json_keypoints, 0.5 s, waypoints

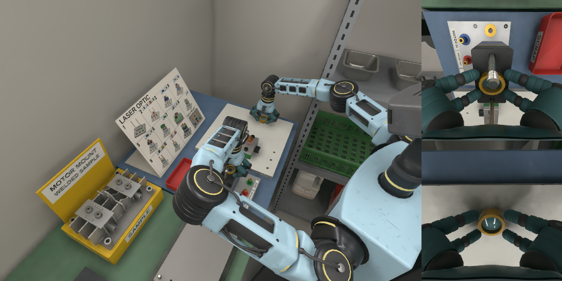R 614 -325 1, 0 0 -100, -93 -36 0, 33, tips 18 -25 109, 19 25 109, -19 25 109, -19 -25 110. L 453 85 99, 0 0 -100, 93 36 0, 33, tips 19 25 109, 19 -24 109, -19 -24 109, -19 25 109. Base. Camera 106 496 825, 51 -46 -72, -67 -74 0
{"right": {"points": [613.6, -324.3, 120.8, 638.4, -315.0, 0.8, 588.8, -334.4, 0.8], "thumb": [18.4, -24.8, 109.4], "index": [18.6, 24.7, 109.3], "middle": [-18.6, 24.6, 109.4], "ring": [-18.6, -24.8, 109.6]}, "left": {"points": [453.0, 84.7, 218.9, 478.0, 94.3, 99.0, 428.7, 75.3, 98.8], "thumb": [18.7, 24.5, 109.2], "index": [18.6, -24.5, 109.0], "middle": [-18.6, -24.4, 109.0], "ring": [-18.6, 24.9, 109.2]}, "base": [0.0, 0.0, 0.000]}

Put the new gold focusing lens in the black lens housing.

{"right": {"points": [614.0, -324.3, 120.8, 630.4, -318.2, 0.8, 597.5, -331.1, 0.8], "thumb": [18.4, -15.1, 109.5], "index": [18.6, 15.4, 109.3], "middle": [-18.6, 15.3, 109.4], "ring": [-18.6, -16.4, 109.6]}, "left": {"points": [453.3, 84.9, 216.8, 473.6, 92.9, 96.9, 433.0, 77.3, 96.8], "thumb": [18.7, 24.8, 109.2], "index": [18.6, -15.1, 108.7], "middle": [-18.6, -23.4, 108.8], "ring": [-18.6, 24.1, 109.0]}, "base": [0.0, -0.1, 0.000]}
